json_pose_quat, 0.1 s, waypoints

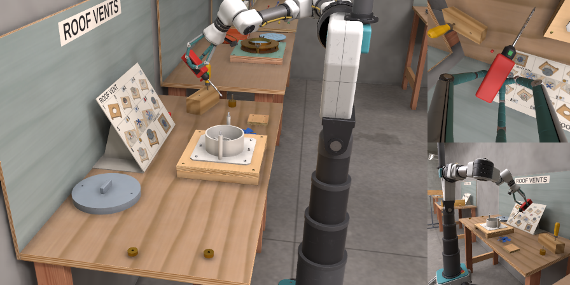R 561 -412 281, 58 -19 -79, 28 96 -3, 28, tips 0 -36 198, 4 12 194, -3 12 194. Base. Camera 47 1397 850, 21 -88 -43, -97 -23 0
{"arm": {"position": [0.561, -0.412, 0.281], "rotation": [0.318, 0.129, 0.937, -0.059], "gripper": 0.028, "thumb": [0.000, -0.036, 0.198], "index": [0.004, 0.012, 0.194], "middle": [-0.003, 0.012, 0.194]}, "base": [0.000, 0.000, 0.000]}

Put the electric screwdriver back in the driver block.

{"arm": {"position": [0.575, -0.508, 0.284], "rotation": [0.463, 0.199, 0.854, -0.131], "gripper": 0.040, "thumb": [0.000, 0.017, 0.179], "index": [-0.027, -0.016, 0.172], "middle": [0.027, -0.016, 0.172]}, "base": [0.001, -0.001, 0.000]}
